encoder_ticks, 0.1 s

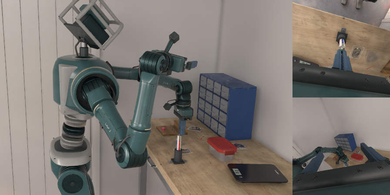R joints 24 56 52 117 -62 88 2, 320 -362 1401, 67 74 -7, 73 -67 -15, 110. L joints 86 -2 -90 73 -95 90 -105, 459 -86 1026, 2 1 -100, 0 100 1, 3. Torso joints 486. Base. Camera -115 -1514 1576, 26 93 -25, 96 -26 3
2326,2685,2638,3384,1338,3053,2070,110,3026,2021,1028,2876,962,3067,857,3,486,0,0,2048

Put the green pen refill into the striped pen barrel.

2326,2685,2638,3384,1338,3053,2070,110,3026,2021,1028,2876,961,3066,858,0,486,0,0,2048
